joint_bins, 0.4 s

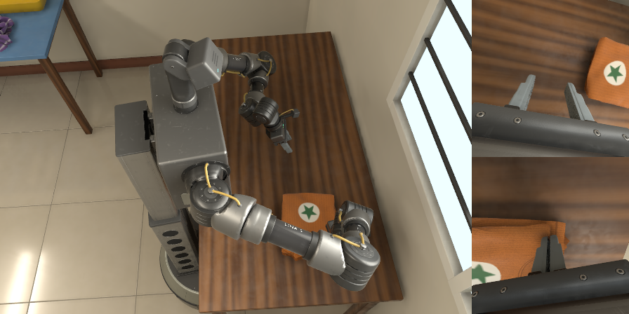R joints 83 37 -122 100 -55 -11 -31, 467 -293 69, 0 0 -100, 5 -100 0, 2. L joints 52 25 -105 138 68 -109 -149, 393 98 187, 42 -16 -89, -22 -97 7, 50. Torso joints 837. Base. Camera 95 -693 1427, 6 53 -85, 98 -18 -4

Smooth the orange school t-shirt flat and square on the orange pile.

128 131 127 128 129 128 125 10 128 128 128 128 128 128 128 117 128 128 128 128
